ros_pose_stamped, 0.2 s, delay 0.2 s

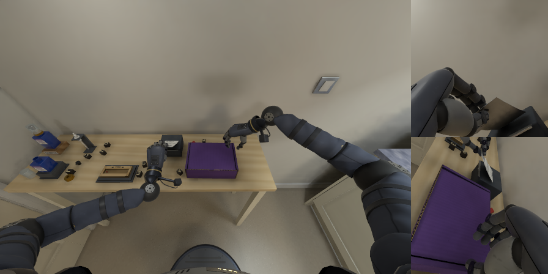R 552 -133 151, 1 3 -100, 30 95 3, 30, tips 15 25 124, 21 69 125, 4 70 125, -13 70 122, -27 72 109. L 562 194 133, 86 0 -50, -50 -1 -86, 0, tips 15 -42 123, 21 -53 125, 5 -53 125, -12 -47 120, -28 -51 109. Base. Head 0 46. Camera 130 0 648, 70 0 -72, 0 -100 0
right_pose: {position: {x: 0.5522, y: -0.1332, z: 0.1514}, orientation: {x: 0.150, y: 0.989, z: 0.015, w: 0.002}}
right_gripper: {position: 0.0299}
right_thumb: {thumb_x: 0.0151, thumb_y: 0.0246, thumb_z: 0.1242}
right_index: {index_x: 0.0210, index_y: 0.0693, index_z: 0.1254}
right_middle: {middle_x: 0.0042, middle_y: 0.0696, middle_z: 0.1250}
right_ring: {ring_x: -0.0127, ring_y: 0.0703, ring_z: 0.1217}
right_little: {little_x: -0.0274, little_y: 0.0718, little_z: 0.1090}
left_pose: {position: {x: 0.5625, y: 0.1943, z: 0.1334}, orientation: {x: -0.616, y: 0.610, z: -0.352, w: 0.352}}
left_gripper: {position: 0.0000}
left_thumb: {thumb_x: 0.0153, thumb_y: -0.0424, thumb_z: 0.1233}
left_index: {index_x: 0.0209, index_y: -0.0528, index_z: 0.1251}
left_middle: {middle_x: 0.0046, middle_y: -0.0527, middle_z: 0.1251}
left_ring: {ring_x: -0.0125, ring_y: -0.0474, ring_z: 0.1204}
left_little: {little_x: -0.0280, little_y: -0.0505, little_z: 0.1095}
base: {forward: 0.0000, left: 0.0000, turn_left: 0.000}
head: {pan: -0.001, tilt: 0.801}

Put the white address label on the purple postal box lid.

right_pose: {position: {x: 0.5525, y: -0.1333, z: 0.1513}, orientation: {x: 0.150, y: 0.989, z: 0.015, w: 0.002}}
right_gripper: {position: 0.0294}
right_thumb: {thumb_x: 0.0152, thumb_y: 0.0239, thumb_z: 0.1243}
right_index: {index_x: 0.0210, index_y: 0.0690, index_z: 0.1253}
right_middle: {middle_x: 0.0041, middle_y: 0.0690, middle_z: 0.1256}
right_ring: {ring_x: -0.0128, ring_y: 0.0704, ring_z: 0.1217}
right_little: {little_x: -0.0274, little_y: 0.0720, little_z: 0.1091}
left_pose: {position: {x: 0.5469, y: 0.1946, z: 0.1923}, orientation: {x: -0.621, y: 0.614, z: -0.344, w: 0.344}}
left_thumb: {thumb_x: 0.0171, thumb_y: -0.0592, thumb_z: 0.1164}
left_index: {index_x: 0.0200, index_y: -0.0419, index_z: 0.1206}
left_middle: {middle_x: 0.0048, middle_y: -0.0469, middle_z: 0.1221}
left_ring: {ring_x: -0.0124, ring_y: -0.0475, ring_z: 0.1203}
left_little: {little_x: -0.0278, little_y: -0.0506, little_z: 0.1095}
head: {pan: 0.001, tilt: 0.800}
